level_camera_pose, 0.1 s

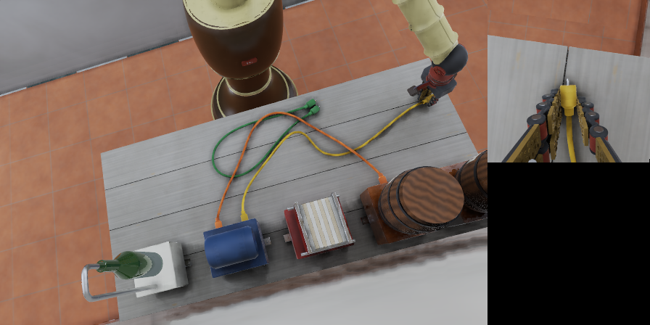R 493 1082 530, 19 98 8, 42 -1 -91, 21. Base. Camera 1119, -13 95 29, 99 14 0
R623771383519598508542499409021 B500500500

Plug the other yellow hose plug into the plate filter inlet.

R620761381520598506533500405000
